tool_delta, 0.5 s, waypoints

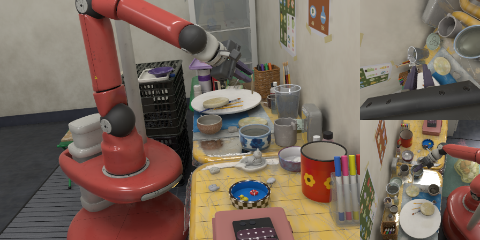R 168 312 1084, 69 64 35, -37 72 -59, 15. Camera 1010, -5 37 93, 99 12 0

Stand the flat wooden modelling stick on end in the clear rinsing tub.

R512443516499502439485
